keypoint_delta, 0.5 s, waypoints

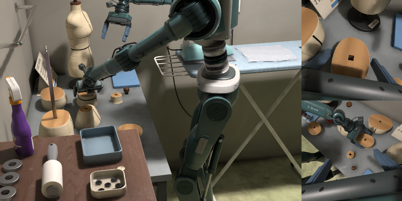R -191 570 1929, -29 82 -49, -86 0 51, 110. L -332 818 1855, -27 68 68, 93 0 36, 106. Base. Camera 872, -1 42 91, 100 3 0

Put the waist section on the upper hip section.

R499501500501499500500499498 L498504502465502484539501514 B500500500
